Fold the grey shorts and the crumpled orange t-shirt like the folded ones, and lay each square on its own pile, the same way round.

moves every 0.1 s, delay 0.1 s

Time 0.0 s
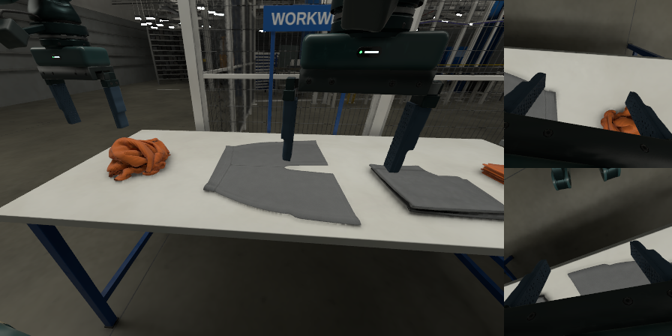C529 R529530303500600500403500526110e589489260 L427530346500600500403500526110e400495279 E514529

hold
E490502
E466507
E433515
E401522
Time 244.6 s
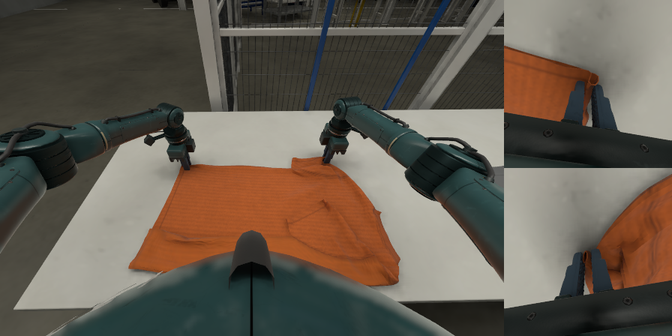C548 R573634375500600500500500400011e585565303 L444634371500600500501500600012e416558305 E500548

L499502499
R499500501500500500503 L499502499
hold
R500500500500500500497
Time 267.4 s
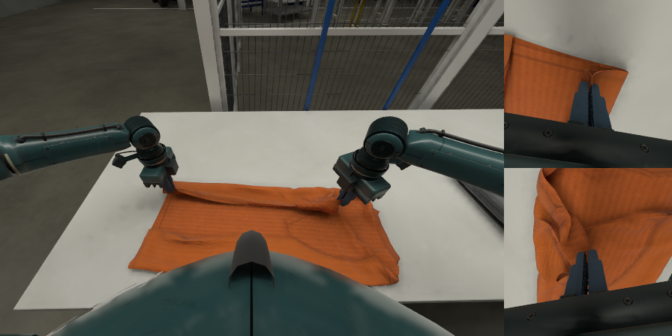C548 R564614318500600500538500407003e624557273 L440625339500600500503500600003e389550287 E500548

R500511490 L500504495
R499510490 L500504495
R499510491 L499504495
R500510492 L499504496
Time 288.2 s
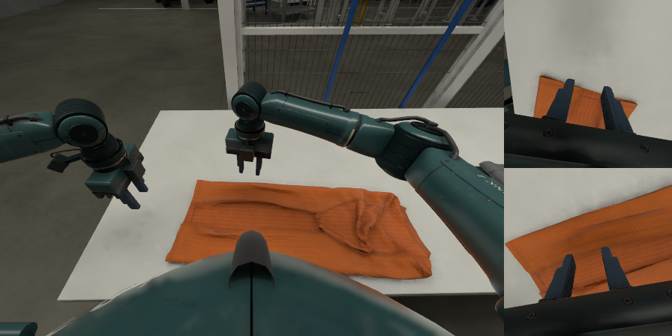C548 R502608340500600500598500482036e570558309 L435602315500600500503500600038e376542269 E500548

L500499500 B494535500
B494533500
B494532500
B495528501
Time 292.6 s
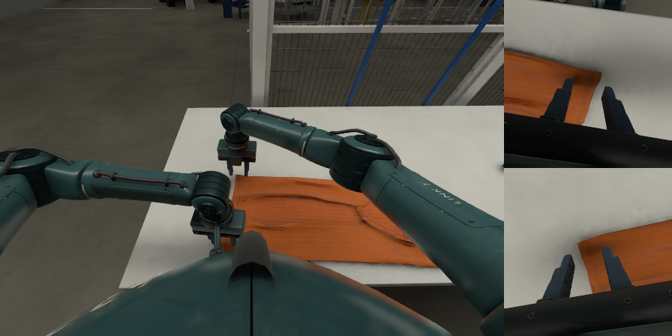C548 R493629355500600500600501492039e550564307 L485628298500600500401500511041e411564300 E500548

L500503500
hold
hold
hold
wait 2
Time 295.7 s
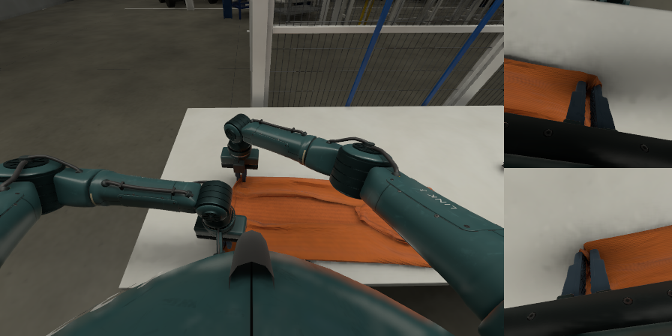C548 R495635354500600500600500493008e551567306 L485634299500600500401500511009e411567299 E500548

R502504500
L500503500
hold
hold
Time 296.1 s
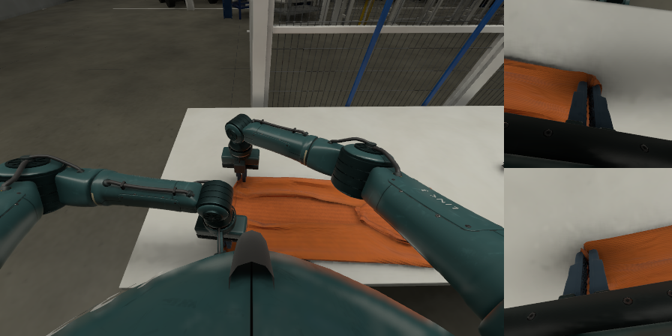C548 R495635354499600500600501493005e552567306 L486634299500600500401500511005e412567299 E500548

hold
R503499500 L503498500
R506495500 L505494500500499500500
R506491500500501500495 L506491500
R505488499 L506488499
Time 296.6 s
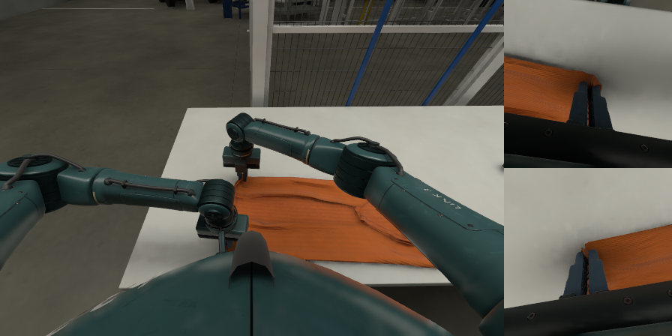C548 R497634354500600500600500493004e554567306 L487632299500600500401500511004e413567299 E500548

R506488499 L507487499500499500500
R507488500 L507488500500499500495e507492506
R508487500 L508487500
R508486500 L509486500
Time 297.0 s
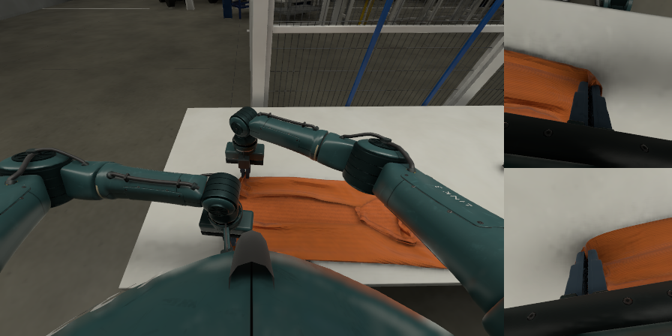C548 R499630354500600500600500492003e558565307 L489628299500600500400500510003e415565302 E500548

R509485499 L510485500
R510485499e513490503 L511485499
R511484499 L511485499
R512484499 L512484500
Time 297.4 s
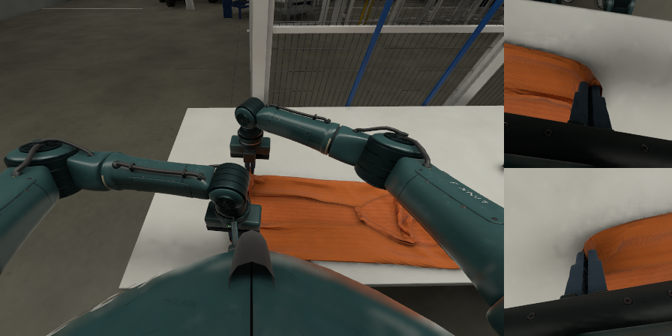C548 R503623353500600500600500492003e563562308 L493622299500600500400500510003e420563304 E500548

R512484499 L513484500
R513483500 L514483499
R513484500 L513484499
R514485499 L514485499
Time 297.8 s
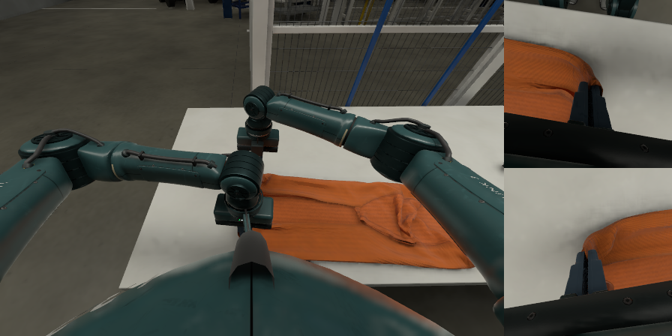C548 R508615353500600500600501492003e569559308 L500613298500600500400500510003e425560307 E500548

R513485499 L514486499
R513486499 L514486499
R513487499 L513487499
R512488499 L512488499
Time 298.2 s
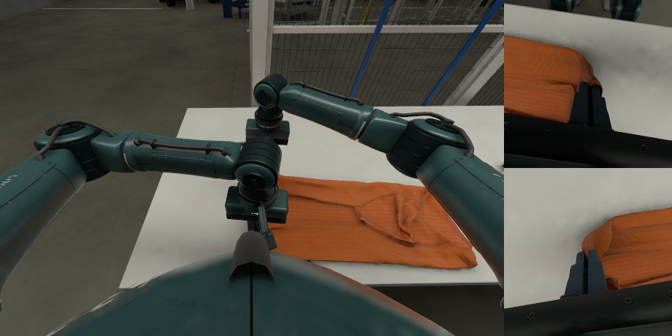C548 R514609353500600500600500492003e575556308 L505608298500600500400500510003e432557309 E500548

R511489500 L512489500
R511490500 L512490500
R511491500 L511491499
R510491499 L510491499
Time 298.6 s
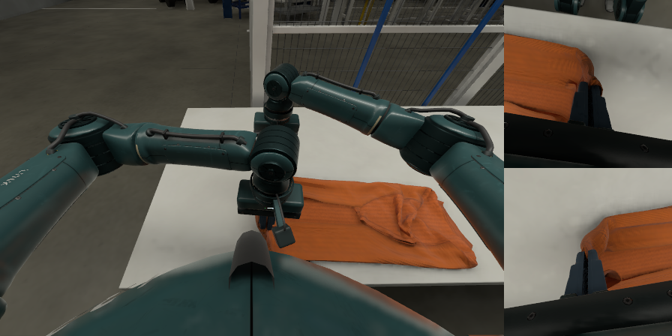C548 R520603352500600500600500492003e580554307 L511602297500600500400500510003e438555310 E500548

R510492499 L510492500
R508493500 L509493500
R505496500 L506496499
hold
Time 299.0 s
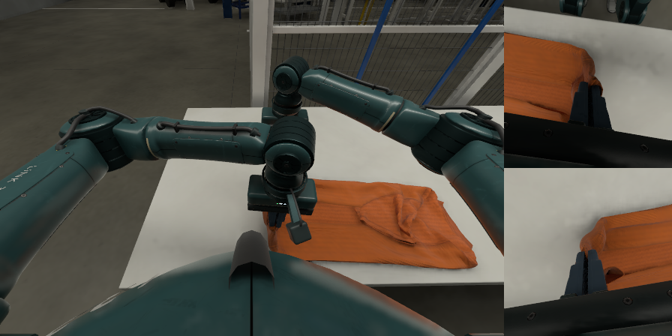C548 R524600352500600500600501492003e583553307 L516598297500600500400500510003e443553311 E500548

R500500500
hold
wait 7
B500499500
B500495500
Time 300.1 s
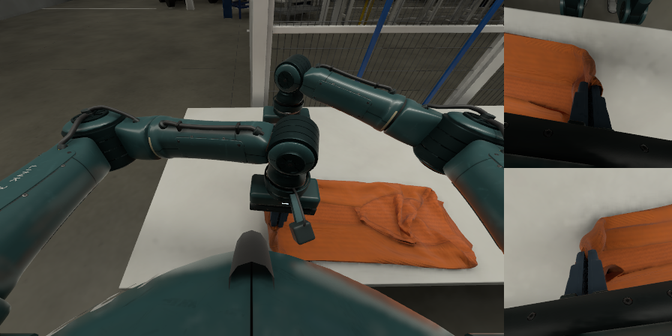C548 R524600352500600500600500492003e584552307 L516598297500600500400500510003e443553311 E500548

B499491500
B499488500
B499485500
B499481500
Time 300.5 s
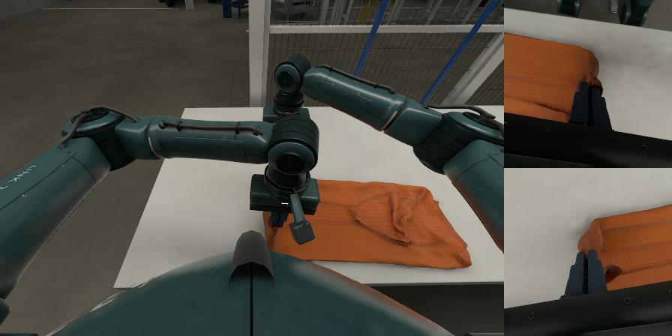C548 R524600352500600500600500492003e583552307 L516598297500600500400500510003e442553311 E500548

B499478500
B498476499
B498474499
B498471500
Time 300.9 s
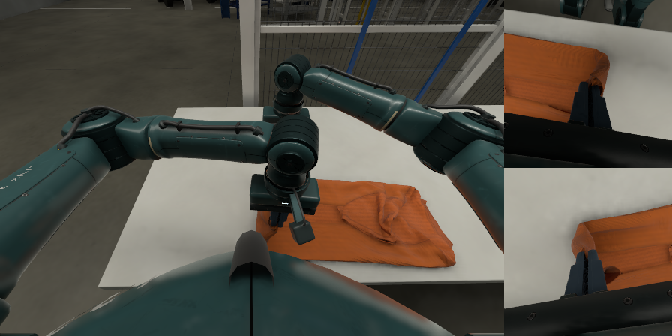C548 R524600352500600500600500492003e582552307 L516598297500600500400500510003e442553311 E500548

B498469500
B498467500
B498465500
B498464500
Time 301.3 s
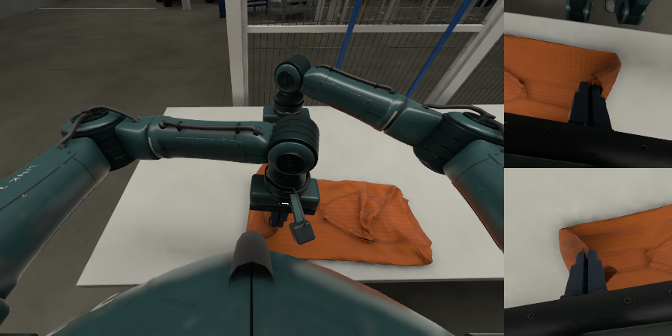C548 R524600352500600500600500492003e582552307 L516598297500600500400500510003e441553311 E500548

B497463499
B497462499
B497462500
B498462500
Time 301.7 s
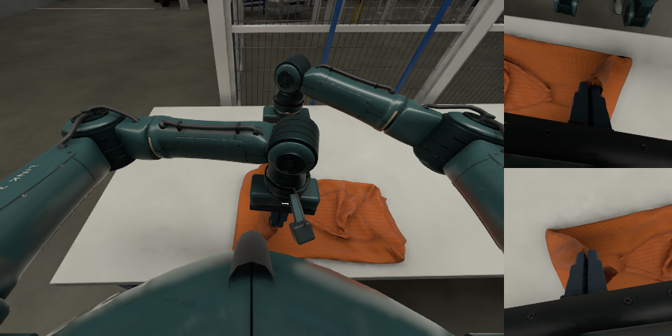C548 R524600352500600500600500492003e584552307 L516598297500600500400500510003e443553311 E500548

B498462500
B498462499
B497463499
B497465500
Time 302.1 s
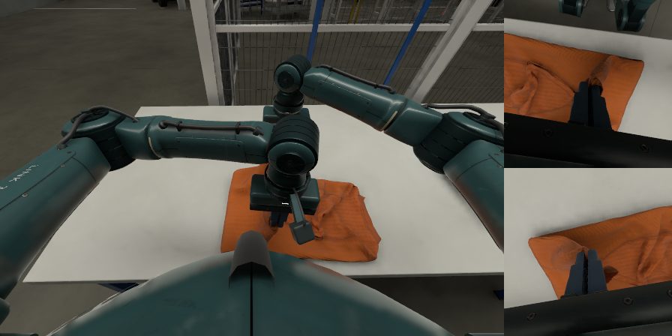C548 R524600352500600500600500492003e584552306 L516598297500600500400500510003e443553311 E500548

B498466500
B498468500
B498469500
B498471500
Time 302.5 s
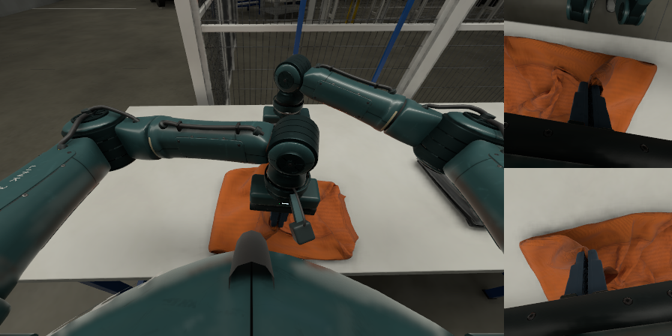C548 R524600352500600500600500492003e584552306 L516598297500600500400500510003e443553311 E500548

B498474499
B498477499
B499480500
B499482500
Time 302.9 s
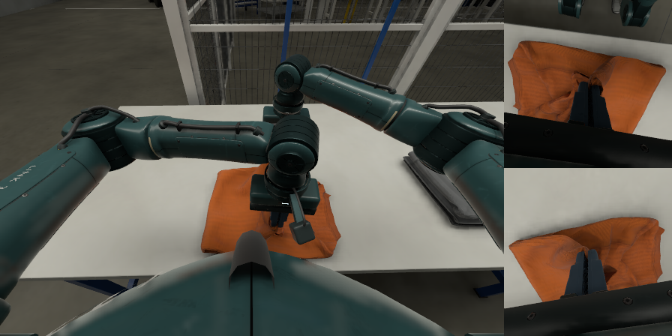C548 R524600352499600500600501492003e582552307 L516598297500600500400500510003e442553311 E500548

B499485500
B499489500
B500493500
B500496500
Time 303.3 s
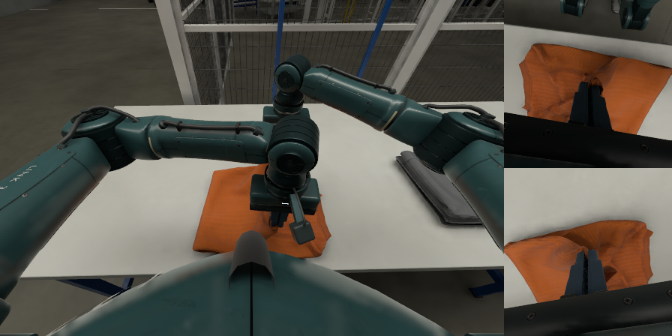C548 R524600352499600500600501492003e583552307 L516598297500600500400500510003e443553311 E500548

hold
hold
hold
hold
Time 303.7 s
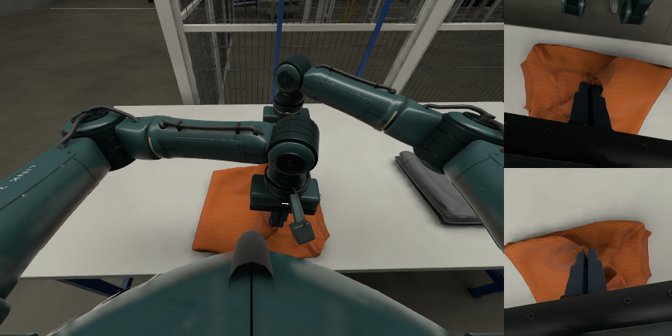C548 R524600352500600500600500492003e584552307 L516598297500600500400500510003e443553311 E500548

hold
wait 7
R503503500 L504503499
R507506500 L507506499
R509508500 L509508499
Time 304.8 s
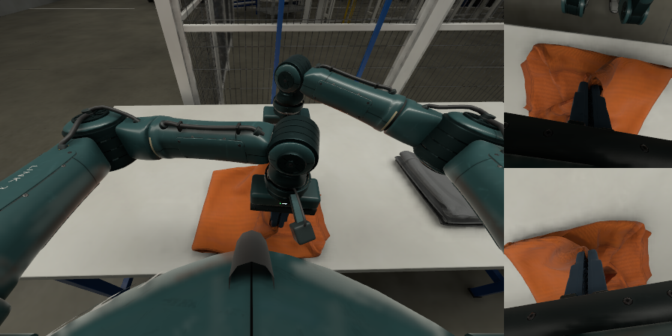C548 R525600352500600500600500492003e584553306 L517598297500600500400500510003e444553311 E500548

R508509499 L510509499
R509510499 L511509499
R510510500 L511510499
R511511500 L512512498
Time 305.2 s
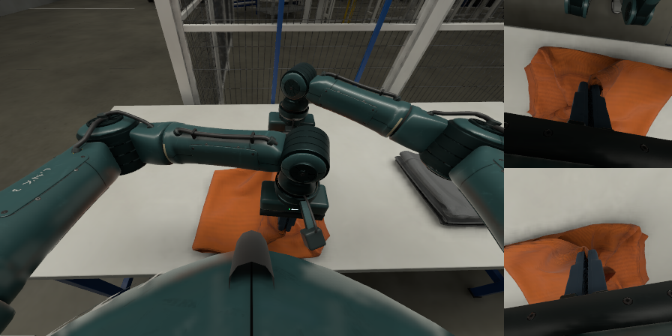C548 R529604352500600500600500492003e587555305 L521602296500600500400500510003e448555311 E500548

R511512500 L513512498
R511513500 L513513498
R512514499 L513514498
R513514499500499500500 L514514499
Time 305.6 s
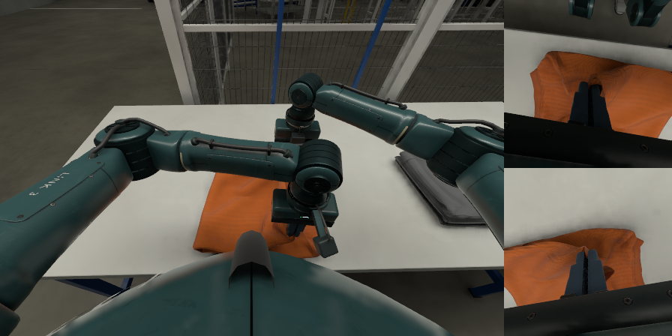C548 R533609352499600500600501492003e591557303 L526607295500600500400500510003e453558310 E500548

R512514500 L514514499
R511514500 L513514499
R511514499 L512514499
R510513499 L511513499
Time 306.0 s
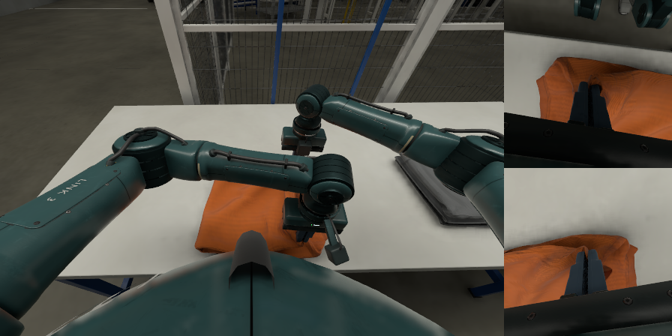C548 R538615351499600500600501493003e594560300 L532613295500600500400500510003e459561308 E500548

R509512500 L510512499
R508511500 L509511499
R507511500 L508510499
R507510500 L508509499
